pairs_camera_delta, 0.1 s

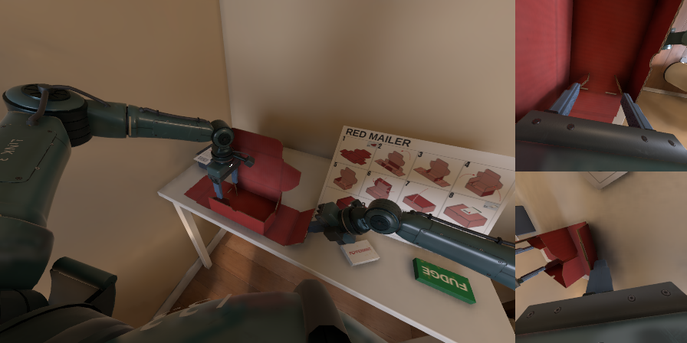R 154 174 529, -58 37 73, 66 74 15, 0. L -105 55 606, -2 76 65, -50 56 -67, 75. Base. Camera 509, 0 -76 -65

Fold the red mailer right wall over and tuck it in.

R: position x=-10 y=-17 z=-5 rotation rx=+2.0 ry=-2.3 rz=+2.7 grip=+15 | L: position x=+1 y=+11 z=+7 rotation rx=-0.5 ry=+0.4 rz=-0.7 grip=-1 | base forward=+0 left=+0 turn_left=+0.0
